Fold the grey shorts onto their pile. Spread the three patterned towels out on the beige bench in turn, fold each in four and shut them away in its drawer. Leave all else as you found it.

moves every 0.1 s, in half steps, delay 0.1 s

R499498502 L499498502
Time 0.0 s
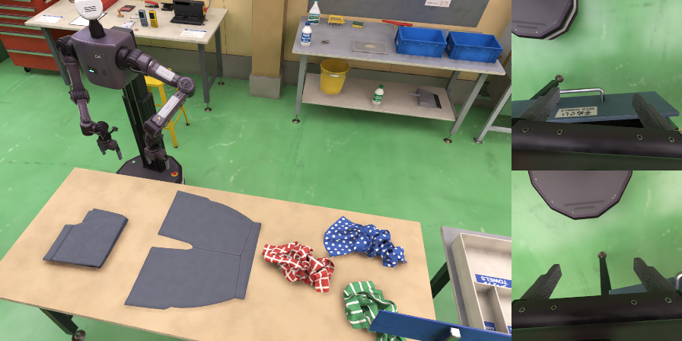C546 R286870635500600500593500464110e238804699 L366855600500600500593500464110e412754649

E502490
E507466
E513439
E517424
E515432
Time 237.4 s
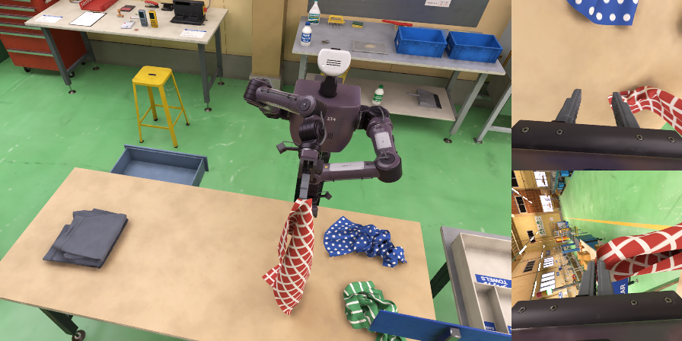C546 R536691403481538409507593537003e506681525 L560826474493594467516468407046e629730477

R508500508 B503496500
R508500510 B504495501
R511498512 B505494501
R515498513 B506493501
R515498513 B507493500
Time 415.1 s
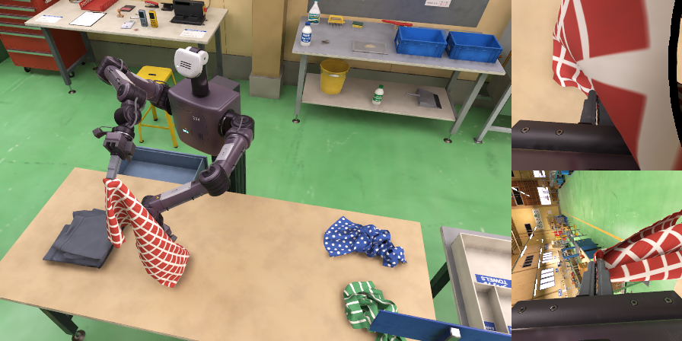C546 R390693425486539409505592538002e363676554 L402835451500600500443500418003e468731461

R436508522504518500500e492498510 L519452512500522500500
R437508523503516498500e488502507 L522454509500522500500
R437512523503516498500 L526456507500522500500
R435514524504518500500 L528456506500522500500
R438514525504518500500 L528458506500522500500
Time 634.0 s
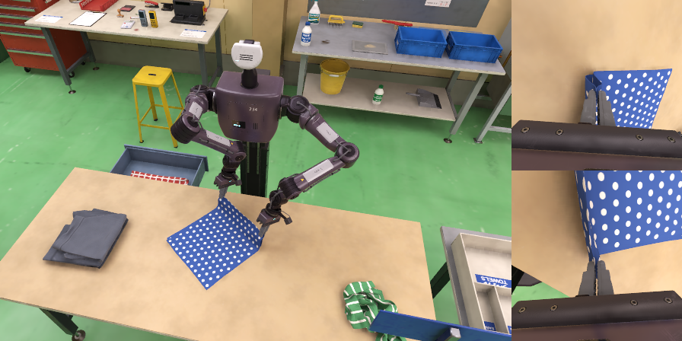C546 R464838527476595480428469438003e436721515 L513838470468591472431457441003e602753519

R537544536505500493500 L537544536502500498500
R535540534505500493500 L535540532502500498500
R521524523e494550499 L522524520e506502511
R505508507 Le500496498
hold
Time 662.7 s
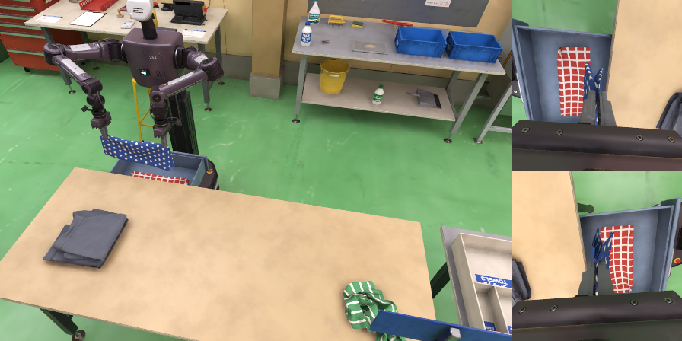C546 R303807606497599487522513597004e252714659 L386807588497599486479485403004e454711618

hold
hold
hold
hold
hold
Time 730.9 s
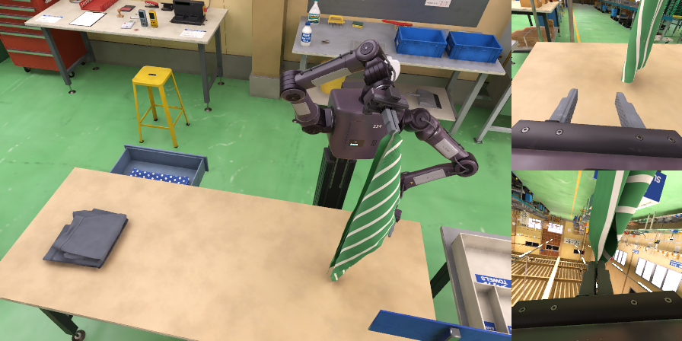C546 R594647424501521402597522506002e536669518 L646827465461531413409500541057e736769519

hold
R498498502500500498500
hold
hold
hold
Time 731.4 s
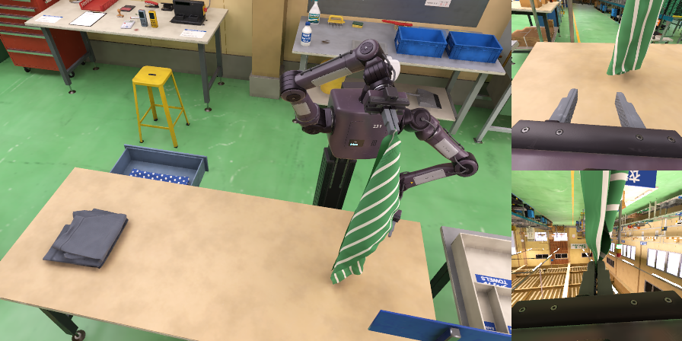C546 R594647424501521402600509503002e536670517 L646827465461531413409500541057e736769519

hold
hold
hold
hold
hold
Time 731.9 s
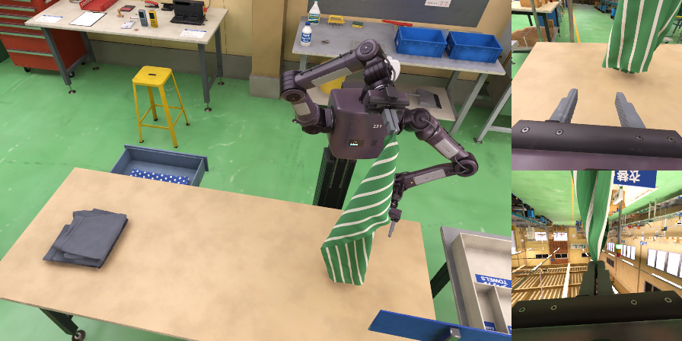C546 R594647424501521402600509503002e536670517 L646827465461531413409500541057e736769519

hold
hold
hold
hold
hold
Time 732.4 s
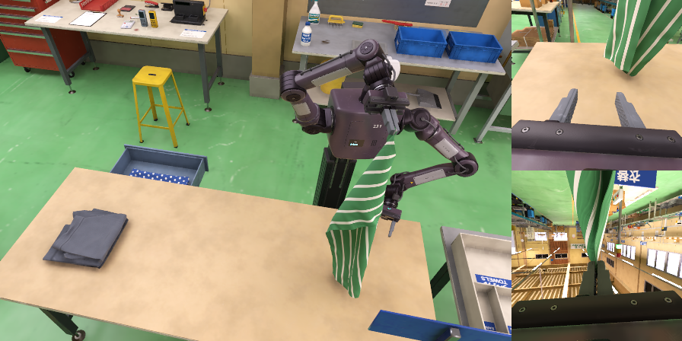C546 R594647424501521402600509503002e536670517 L646827465461531413409500541057e736769519

hold
hold
hold
hold
hold
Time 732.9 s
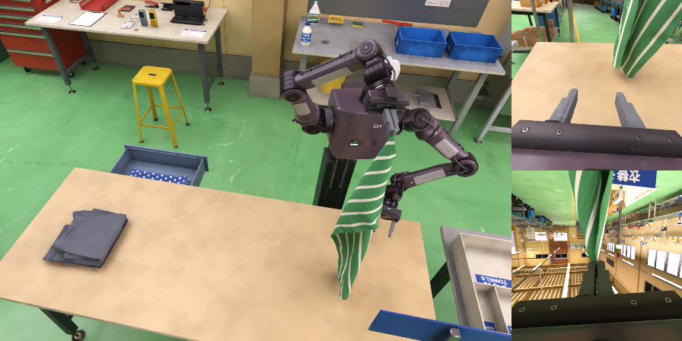C546 R594647424501521402600509503002e536670517 L646827465461531413409500541057e736769519

hold
hold
hold
hold
hold
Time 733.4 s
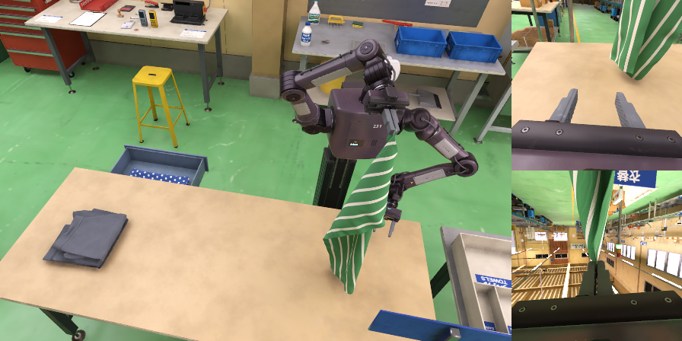C546 R594647424501521402600509503002e536670517 L646827465461531413409500541057e736769519

hold
hold
hold
hold
hold
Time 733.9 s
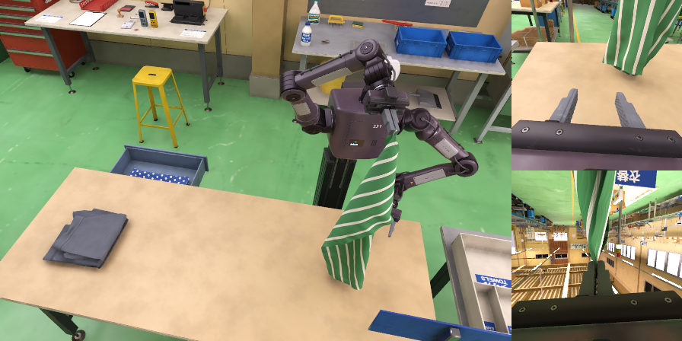C546 R594647424501521402600509503002e536670517 L646827465461531413409500541057e736769519

hold
hold
hold
hold
hold
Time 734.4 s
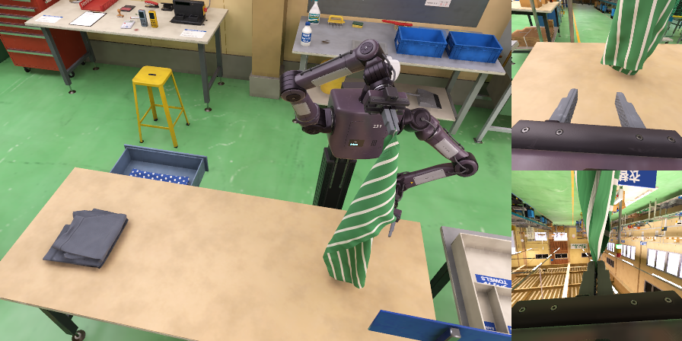C546 R594647424501521402600509503002e536670517 L646827465461531413409500541057e736769519

hold
hold
hold
hold
hold
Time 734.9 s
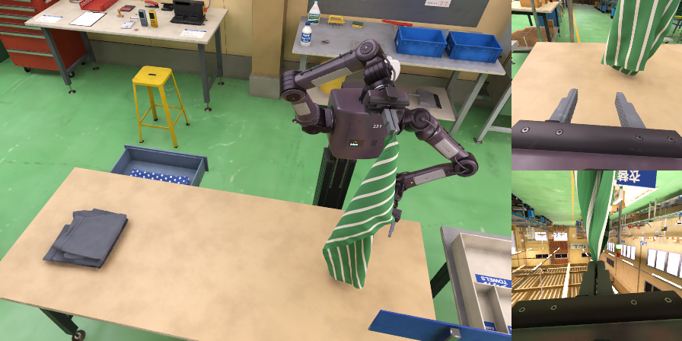C546 R594647424501521402600509503002e536670517 L646827465461531413409500541057e736769519

hold
hold
hold
hold
hold
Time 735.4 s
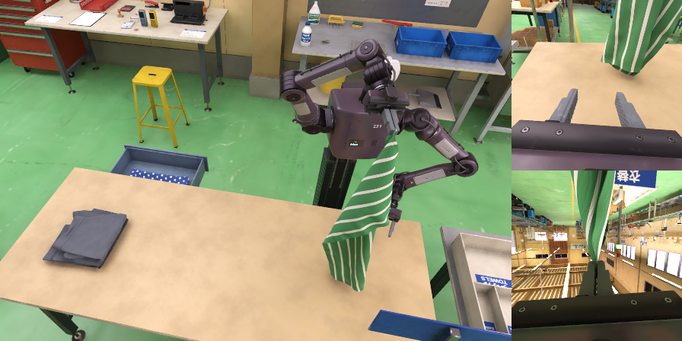C546 R594647424501521402600509503002e536670517 L646827465461531413409500541057e736769519

hold
hold
hold
hold
hold
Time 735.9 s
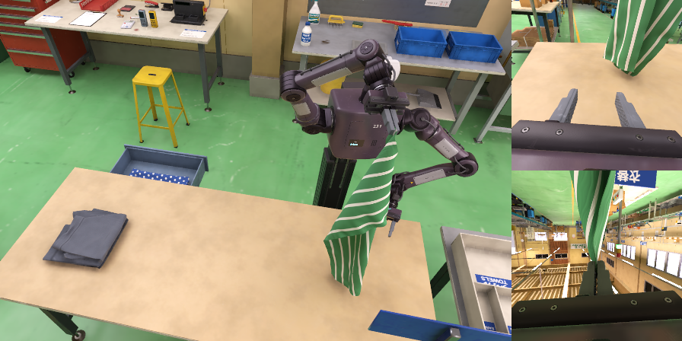C546 R594647424501521402600509503002e536670517 L646827465461531413409500541057e736769519

hold
hold
hold
hold
hold
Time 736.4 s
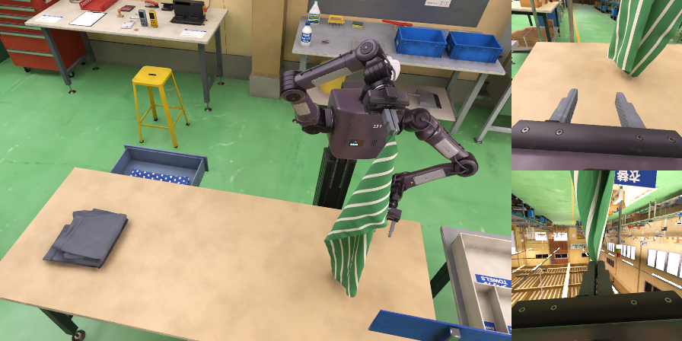C546 R594647424501521402600509503002e536670517 L646827465461531413409500541057e736769519

hold
hold
hold
hold
hold
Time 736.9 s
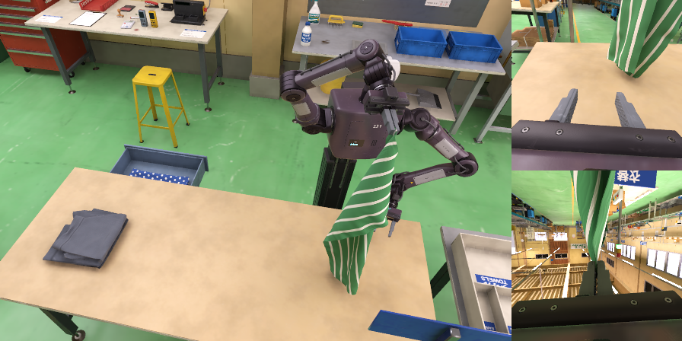C546 R594647424501521402600509503002e536670517 L646827465461531413409500541057e736769519

hold
hold
hold
hold
hold
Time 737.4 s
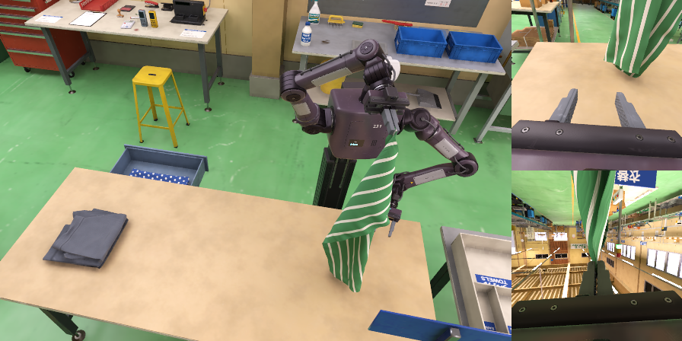C546 R594647424501521402600509503002e536670517 L646827465461531413409500541057e736769519

hold
hold
hold
hold
hold
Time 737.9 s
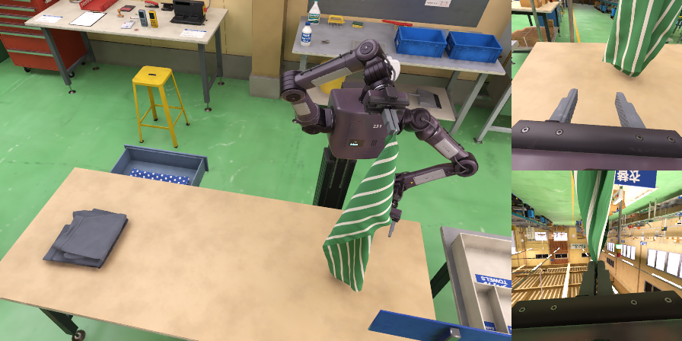C546 R594647424501521402600509503002e536670517 L646827465461531413409500541057e736769519

hold
hold
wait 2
R498496496498506498500 L496496500506494514500
R498494488496514496500e528488500 L490494498512488526500
R500492484496516496500 L488494498512486528500
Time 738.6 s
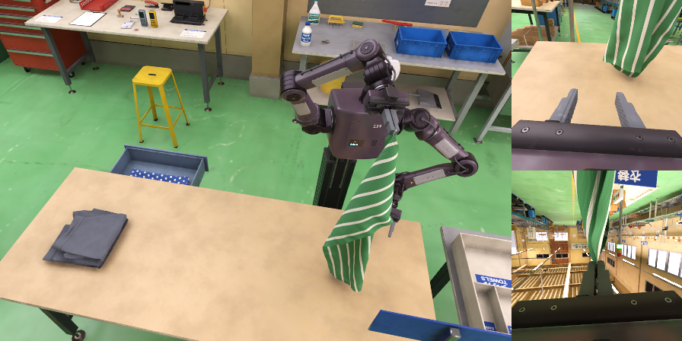C546 R594647424500521402600508501002e537669517 L645827465461531413408496539057e736769519

R500490486496516496500 L490494498512484528500
R498492486496514496500 L490494496512486530500
R496494486496514498500 L488494496512486530497
R494494486496516498500 L488494498512486528497
R496494486494516496500 L488494498512486528497
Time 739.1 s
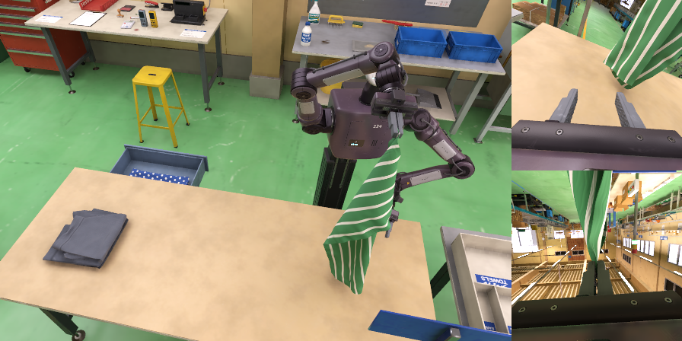C546 R594645419486518403599505487002e546666516 L642825464465531412409466524057e733773519

R498492488496516496500 L488494498512486530497
R498492490496516496500 L488494498512486530500
R498494490496514498500e540494496 L488494496512486528500e488508492
R496494490496514498500e542494500 L488496496514486528500
R494494492496516496500e546494500 L488496496512486528500
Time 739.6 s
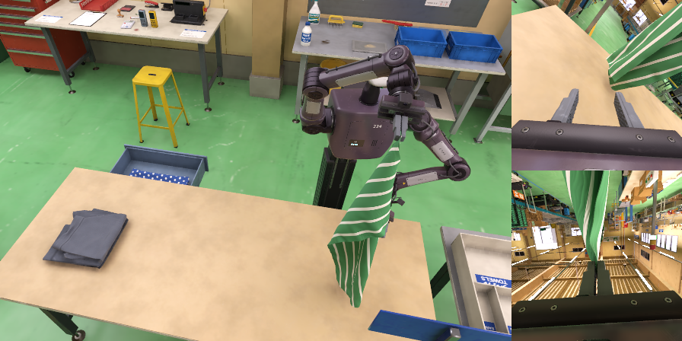C546 R594643414471515405596501471002e559664515 L639824462468532411422437505054e730777519

R496496492496516496500e548498500 L488496498512486528500
R498496494496516498500e550500500 L488496498512486530500
R498494494496514498500 L486496498512486530500
R496494496496514496500e550504500 L486498498512486528500
R492498496496516496500 L486498496512486528500
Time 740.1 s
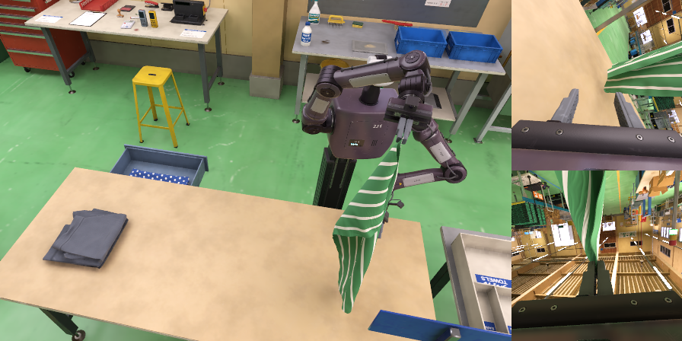C546 R593642411458513410591497458002e572664516 L636823461471534410444418487054e726780519

R494496500494516498500e554508500 L486496496512486528500
R494498500496516498500e556510503 L486496498512486528500
R494496504496516496500e558516499 L486498498514486530500
R496496506496514496500 L486500498512486530500
R496498506496508498500e532514494 L486498496508484530500
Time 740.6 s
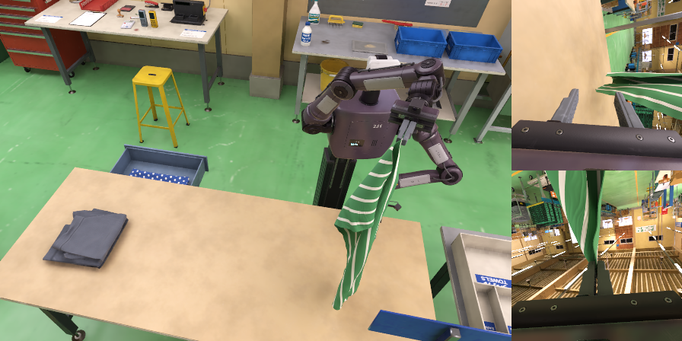C546 R592642410447511416584493446002e584666516 L633823459473537411469409472054e724783519

R496500504 L486498496506484530500
L484498496506484530500
L484496496506484530500
L484498496506484530500
L486498496506484530500e480522520
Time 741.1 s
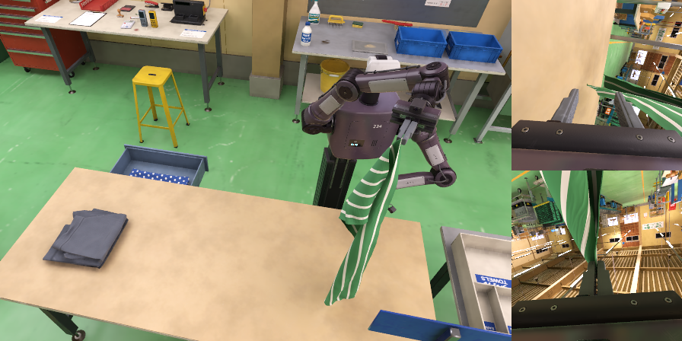C546 R592642410444510418582491443002e588667516 L629823457476535410501407463054e719788520

L486498496506484532500e480524524
L486498496504484532500e478524526
L486498496504484530500e476524528
L486498496506484530500e476520522
L486500496506484532500e476516512
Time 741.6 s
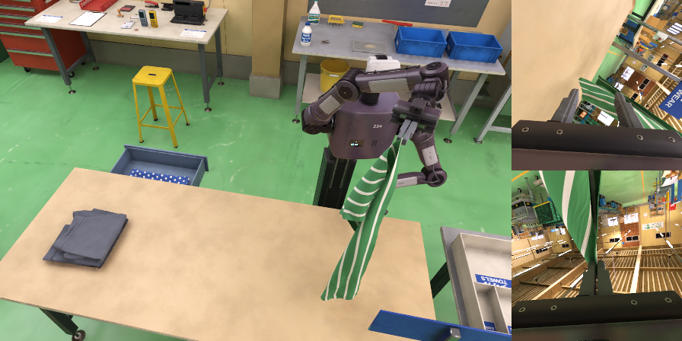C546 R592642410444510418582491443002e588667516 L625823455481533408538416462054e711795528

L484498496504484532500
L484498496504484530500e472518518
L486498494506484530500e470520528
L486500496506484532500e470518524
L484500496506484532500
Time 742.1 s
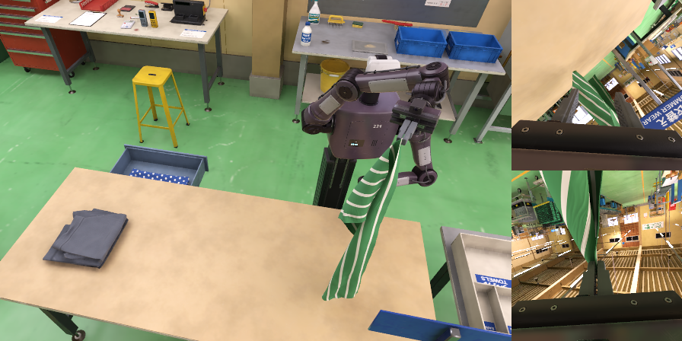C546 R592642410444510418582491443002e588667516 L622823453485533407567434466054e703800533

L484498494506484530500
L486498494504484530500
L486500496504484532500
L484500496506484532500
L484500494506484530500
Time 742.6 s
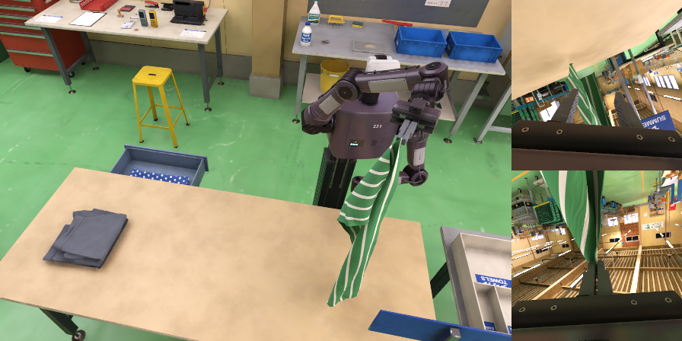C546 R592642410444510418582491443002e588667516 L618823451490534406588460476054e695803536

L484500496506484530500
L484500496506484530500e472506500
L484500496506484532500
L484500494504484532500
L486500494504486528500
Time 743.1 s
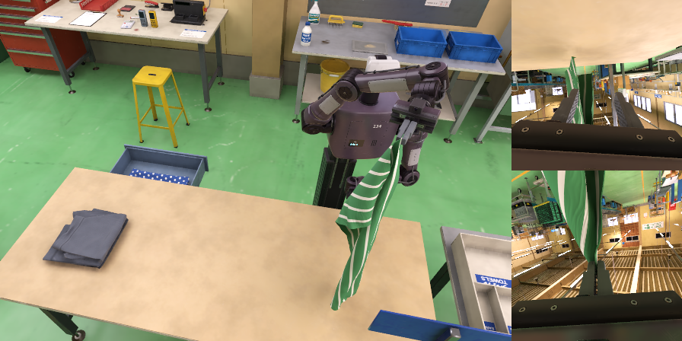C546 R592642410444510418582491443002e588667516 L614823449493536407598486488054e688805537

L492500498504492516500
hold
hold
hold
hold
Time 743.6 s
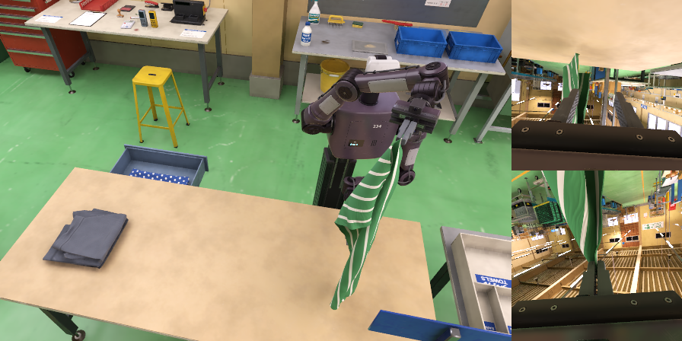C546 R592642410444510418582491443002e588667516 L612824448495538408600500494054e684806538

L498498502
hold
hold
hold
hold
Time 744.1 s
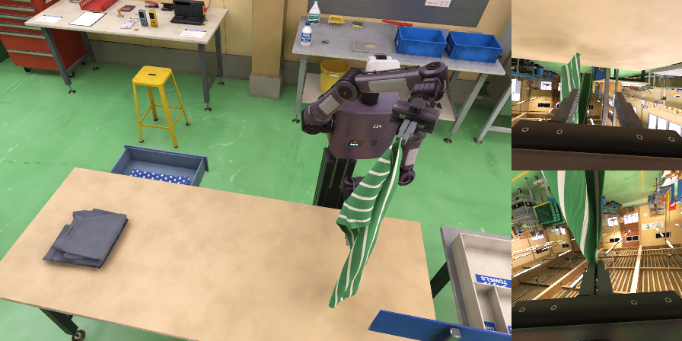C546 R592642410444510418582491443002e588667516 L612824448495538408600500494054e684806538

hold
hold
hold
hold
hold
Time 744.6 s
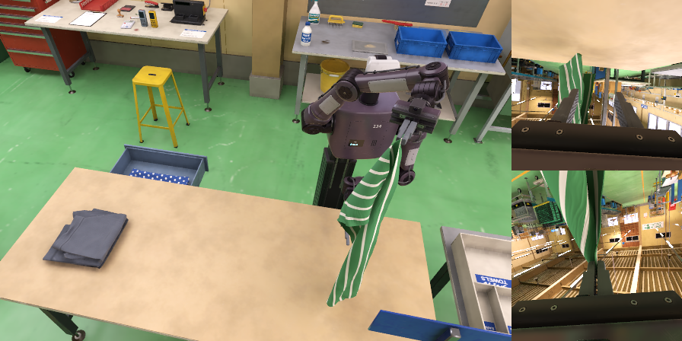C546 R592642410444510418582491443002e588667516 L612824448495538408600500494054e684806538

hold
hold
hold
hold
hold
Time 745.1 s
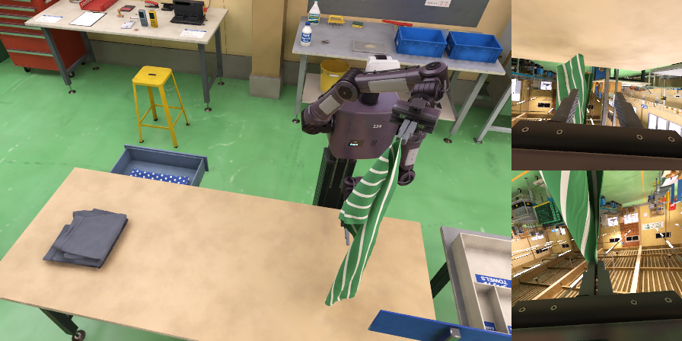C546 R592642410444510418582491443002e588667516 L612824448495538408600500494054e684806538

hold
hold
hold
hold
hold
